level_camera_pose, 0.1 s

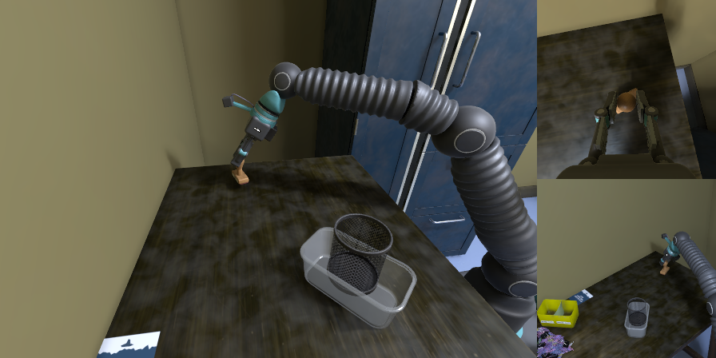R -91 303 610, -55 84 2, 4 0 100, 30. Camera 394, -1 52 85, 100 3 0
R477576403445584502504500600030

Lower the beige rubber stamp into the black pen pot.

R482579399446584501502500600029
